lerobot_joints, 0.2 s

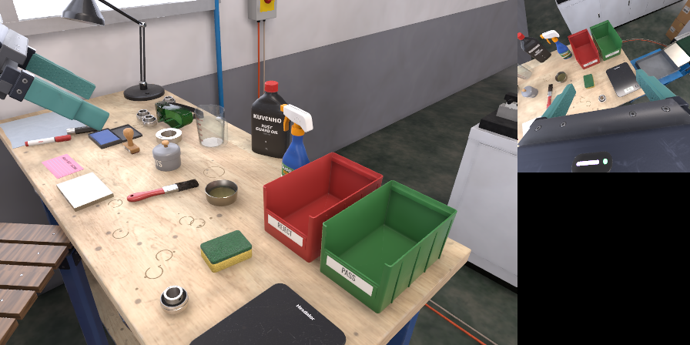R joints 7 -23 -4 129 46 41 108, 604 -75 431, 69 36 -62, 51 -86 6, 110. Camera 826 -480 595, -6 85 -53, 100 7 0
{"j1.pos": 7.4, "j2.pos": -23.4, "j3.pos": -4.5, "j4.pos": 129.2, "j5.pos": 46.4, "j6.pos": 40.8, "j7.pos": 108.3, "grip.pos": 100}

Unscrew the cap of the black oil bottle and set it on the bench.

{"j1.pos": 10.0, "j2.pos": -23.0, "j3.pos": 8.2, "j4.pos": 128.9, "j5.pos": 39.3, "j6.pos": 32.2, "j7.pos": 115.9, "grip.pos": 95}
